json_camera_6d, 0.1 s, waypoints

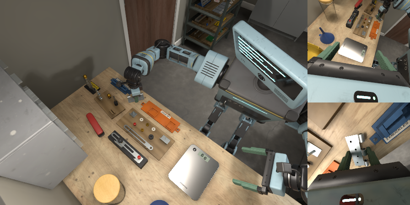R -112 -33 1096, -1 54 84, -27 -81 52, 46. L 297 212 596, -67 3 74, 49 -73 48, 110. Base. Camera 917, 0 -54 -84
{"right": {"position": [-0.112, -0.033, 1.096], "rotation": [-0.964, 0.220, -0.153, -0.267, -0.811, 0.521], "gripper": 0.046}, "left": {"position": [0.297, 0.212, 0.596], "rotation": [-0.555, -0.681, -0.477, 0.487, -0.731, 0.478], "gripper": 0.110}, "base": [0.000, 0.000, 0.000]}

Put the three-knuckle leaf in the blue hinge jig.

{"right": {"position": [-0.112, -0.057, 1.064], "rotation": [-0.966, 0.213, -0.146, -0.258, -0.810, 0.526], "gripper": 0.036}, "left": {"position": [0.297, 0.211, 0.595], "rotation": [-0.552, -0.684, -0.477, 0.489, -0.729, 0.479], "gripper": 0.110}, "base": [0.000, 0.000, 0.000]}
